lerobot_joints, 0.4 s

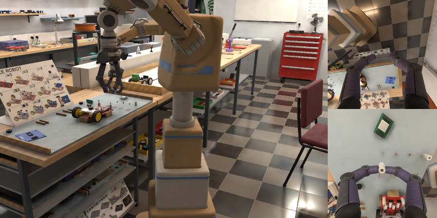R joints 89 59 -112 94 -67 -2 -24, 362 -429 75, 1 0 -100, -86 51 0, 8, tips 0 -14 130, 0 11 130. L joints 139 46 -122 128 -75 29 37, 308 307 301, 0 0 -100, 63 78 0, 31, tips 0 24 146, 0 -23 147. Torso joints 611. Base. Camera 182 1412 588, -6 -95 -32, -100 6 2
{"right_j1.pos": 89.0, "right_j2.pos": 58.6, "right_j3.pos": -111.9, "right_j4.pos": 94.1, "right_j5.pos": -66.7, "right_j6.pos": -2.4, "right_j7.pos": -24.5, "right_grip.pos": 7, "right_thumb_x.pos": 0.0, "right_thumb_y.pos": -13.7, "right_thumb_z.pos": 129.8, "right_index_x.pos": 0.0, "right_index_y.pos": 11.2, "right_index_z.pos": 130.0, "left_j1.pos": 139.1, "left_j2.pos": 46.4, "left_j3.pos": -121.5, "left_j4.pos": 127.5, "left_j5.pos": -75.0, "left_j6.pos": 29.0, "left_j7.pos": 37.1, "left_grip.pos": 24, "left_thumb_x.pos": 0.0, "left_thumb_y.pos": 23.9, "left_thumb_z.pos": 145.8, "left_index_x.pos": 0.0, "left_index_y.pos": -23.3, "left_index_z.pos": 146.8, "t1.pos": 611.0, "forward.pos": 0.0, "left.pos": 0.0, "turn_left.pos": 0.0}

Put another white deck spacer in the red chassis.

{"right_j1.pos": 96.1, "right_j2.pos": 46.2, "right_j3.pos": -112.4, "right_j4.pos": 93.8, "right_j5.pos": -71.5, "right_j6.pos": 2.8, "right_j7.pos": -12.4, "right_grip.pos": 0, "right_thumb_x.pos": 0.0, "right_thumb_y.pos": -9.0, "right_thumb_z.pos": 127.4, "right_index_x.pos": 0.0, "right_index_y.pos": 3.2, "right_index_z.pos": 126.0, "left_j1.pos": 139.5, "left_j2.pos": 46.3, "left_j3.pos": -121.8, "left_j4.pos": 127.4, "left_j5.pos": -74.8, "left_j6.pos": 29.2, "left_j7.pos": 37.1, "left_grip.pos": 25, "left_thumb_x.pos": 0.0, "left_thumb_y.pos": 23.9, "left_thumb_z.pos": 145.8, "left_index_x.pos": 0.0, "left_index_y.pos": -23.7, "left_index_z.pos": 147.0, "t1.pos": 610.0, "forward.pos": 0.0, "left.pos": 0.0, "turn_left.pos": 0.0}
